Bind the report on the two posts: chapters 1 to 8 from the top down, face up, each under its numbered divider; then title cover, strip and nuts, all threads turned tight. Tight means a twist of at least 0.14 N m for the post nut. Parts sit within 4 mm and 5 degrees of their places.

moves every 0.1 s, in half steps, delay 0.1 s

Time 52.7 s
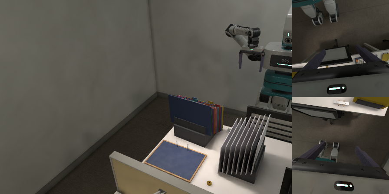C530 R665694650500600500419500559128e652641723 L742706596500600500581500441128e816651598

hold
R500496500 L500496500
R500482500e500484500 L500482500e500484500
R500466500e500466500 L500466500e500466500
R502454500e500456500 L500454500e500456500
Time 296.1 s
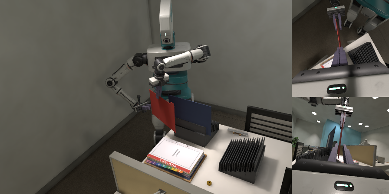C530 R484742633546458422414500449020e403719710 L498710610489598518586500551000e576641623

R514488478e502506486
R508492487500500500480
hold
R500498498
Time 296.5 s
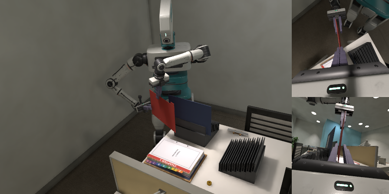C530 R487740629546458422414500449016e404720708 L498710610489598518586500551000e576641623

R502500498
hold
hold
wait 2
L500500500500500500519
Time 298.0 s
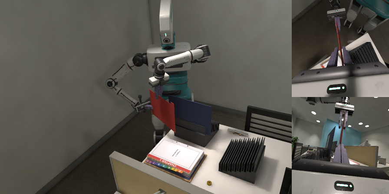C530 R487739629546458422414500449000e404720708 L498709610490598518586500551019e576641623

R501500496500500498500 L513422484500498500500e501468516
R502502478510496489500 L541426474502488502500
R505506458520490479500 L566448470504476503500
R506508450522488475500 L581468467504468503500
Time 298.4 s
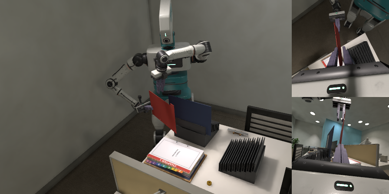C530 R487740626546460421415508448000e404720707 L504695606487598518583500556019e578636625

R506508450522490475500 L584478467504466503500
R506510450522490475500 L584482467503466505500e583492512
R507510448522490475500 L584480467504466503500
R505512448524490476500 L584480467504464503500
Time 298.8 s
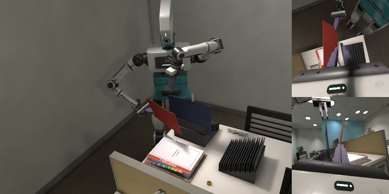C530 R489742614546466418424533444000e405722702 L522690598480597516566501576019e597634627

R505512448524490476500 L584480467504464503500
R505512448522490475500 L584480467502466502500
R505514448522490475500 L584482467502466502500e559500526
R505516448524492476500 L582482467504466503500e552500527
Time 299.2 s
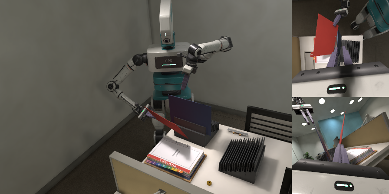C530 R490745603546472416437556447000e407723697 L541685591473596512543501590019e613634631

R505518448524492476500 L578482470504468503500e545502524
R503518446524492476500 L548488482502480500500
R503516446524494476500e510500465 L515496494500494500500
R501514445524494476500
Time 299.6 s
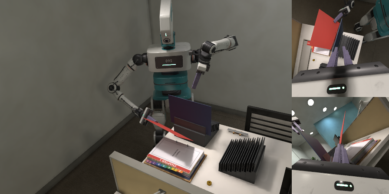C530 R491748591547480414452576456000e409724691 L554682586470595508525500597019e622634636

R503514448524494476500
R501514447524494476500
R501512445524494476500
R501510445524496476500
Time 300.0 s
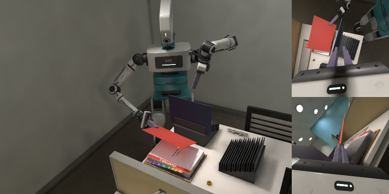C530 R491752579548487413470590470000e411724683 L554682586470595508525500597019e623634636

R501508447526496476500
R501512447527496474500
R503518448524496476500
R508534451522496477500
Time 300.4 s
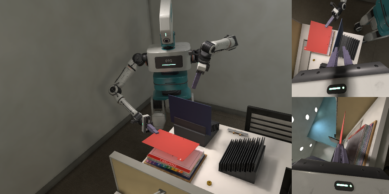C530 R492754567550495413489599488000e414723676 L554682586470595508525500597019e623634636

R509546455519498481500
R507540473512500488500
R501526492
R500514502
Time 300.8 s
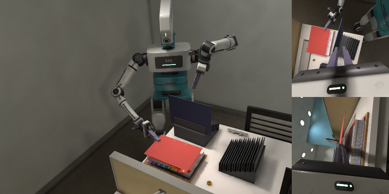C530 R493763559551499414500600500000e420723668 L554682586470595508525500597019e623634636

R500506502
hold
R500500500
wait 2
R510502514 L486512498499512496492
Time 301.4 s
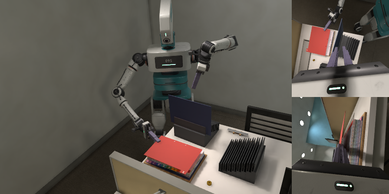C530 R493764559550500414500600500000e421724668 L554682586470595508525500597019e622634636

R518506525e496504510 L473522493499526492500
R516508525e499504508 L465528492499530492500
R511508520e500506510 L467528492499530492500
R510508516 L469520493499530492500
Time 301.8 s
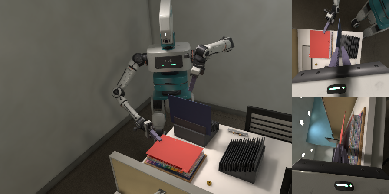C530 R496765564550500414500600500000e420725670 L548687585477596513543498591011e615635632

R507506507 L469514493499528492500
R504506503 L468526495499526494500
R500508502 L474542500499522494500
R500512500 L484534501
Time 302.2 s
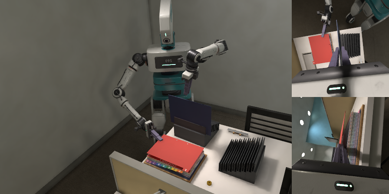C530 R497767565550500414500600500000e421726671 L541692584486598517561495579011e604637626

R500512500 L494518501
R500504500499498508500 L500506500500500500500
R500498498498498514500
R500496498496498510500
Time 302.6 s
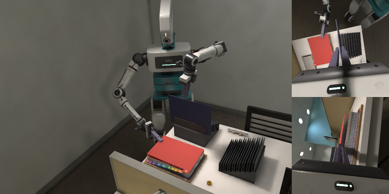C530 R497769565551501414496600499000e422727670 L540696584487598517563495578011e602639625

hold
hold
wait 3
L500506502
R500498500 L495532507
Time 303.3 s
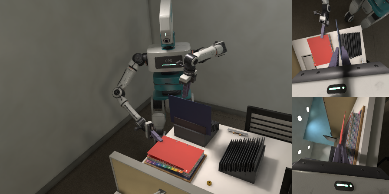C530 R497769565552502414493600498000e421726670 L540696584487598517563495578011e602639625

R500496500500500500510 L492560511
R500498500500500500509 L492568511e513518496
L492558509
L495538507
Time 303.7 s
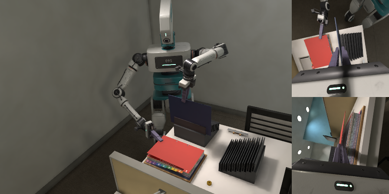C530 R497768565551502414493600498000e421726671 L539707586487598517563495578011e604642624

R500500500 L497518504500500502489
L500508502
R500500500
R498500500 L498502500
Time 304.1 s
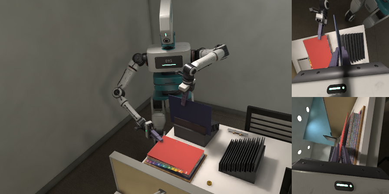C530 R497768565551502414493600498009e421726670 L538712587487598517563495578011e605644623

R494500501
R484500501
R475498504
R452498518
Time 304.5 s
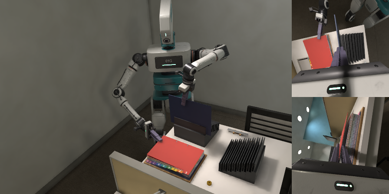C530 R496768565551502414493600498009e420726671 L538712587486598517563496578002e605644623

R436498532
R455500525
hold
R502500500
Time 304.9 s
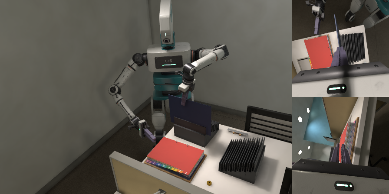C530 R485768570551502414493600498009e413722675 L538712587486598517563496578002e605644623

hold
R499496504498500500511 L502492500
R490476525489500506500 L500454498
R484454546477500514500 L496410497
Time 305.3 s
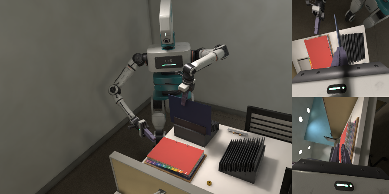C530 R485768570552501414494600498009e413722675 L538712587486598517563496578002e605644623

R491448555471500517500e474486534 L487394504
R506450552469500517500e483492528 L477406514
R512452549466500519500e488498524 L458432534
R510452548466500519500e488498524 L440452555498498500500
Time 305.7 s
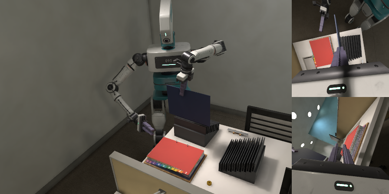C530 R484757581552491415482596478020e408719683 L535692588487598517563495578002e600636626

R508452550468500519500e488494524 L442456569496494501500
R506450550468502519500e486488522 L455452578497492504500
R506448552468502519500 L463454575497492504500
R504450551468500519500 L467460567497492504500e503464529
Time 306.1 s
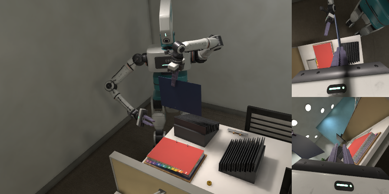C530 R486747592553478418467584456020e404717688 L523682602485598514560498580002e597628630

R500450551468500519500 L476474545
R500450551468500519500 L489488520
R502454551470500521500 L497496506500500500500
R499454553470500521500
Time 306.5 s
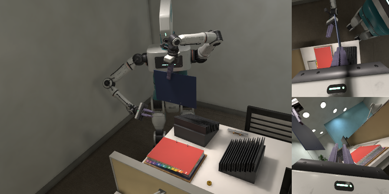C530 R486735604557468424456565439020e401713694 L518676612483598512557499582002e597623634

R499456555468500519500
R499458557468498519500 L500500500
R499460557470498521500
R499462557470498521500
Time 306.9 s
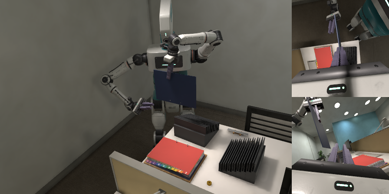C530 R486726616563461433447542426020e396707699 L518676612483598512557500582002e597623634

R501462555470498521500
R506460552470498521500
R517454541470498519500
R528452529475498518500
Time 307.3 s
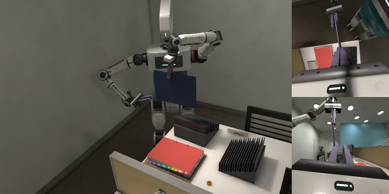C530 R486717628570458442443515419020e393698703 L518676612483598512557500582002e597623634

R524468512484498512500
R514486500
hold
hold
